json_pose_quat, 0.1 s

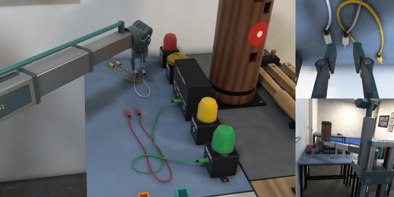R 666 725 61, -2 42 -91, -100 -5 0, 28. Base. Camera 470 -678 792, 15 83 -54, 99 -17 1
{"arm": {"position": [0.666, 0.725, 0.061], "rotation": [0.149, -0.708, 0.673, 0.155], "gripper": 0.028}, "base": [0.000, 0.000, 0.000]}

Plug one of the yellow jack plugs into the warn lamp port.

{"arm": {"position": [0.666, 0.727, 0.058], "rotation": [0.151, -0.703, 0.678, 0.154]}}
